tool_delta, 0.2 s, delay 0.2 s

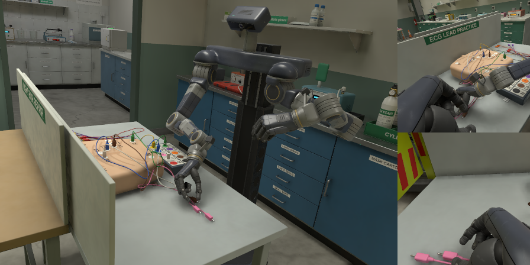R 35 552 919, 37 71 -61, -85 0 -52, 11, tips 15 28 124, 15 66 125, 6 44 74, -10 40 66, -22 39 59. L 240 331 970, -26 85 46, 97 21 16, 11, tips 15 -28 125, 15 -65 126, 7 -43 74, -10 -41 66, -21 -39 60. Base. Camera 590, 3 33 94, 100 -10 0

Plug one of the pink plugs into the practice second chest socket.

R501501507502500499501t500500500i500501500m500500499r500500500l500500500 L500500500500500500501t500499500i500500500m500500500r500500500l499500500 B500500500
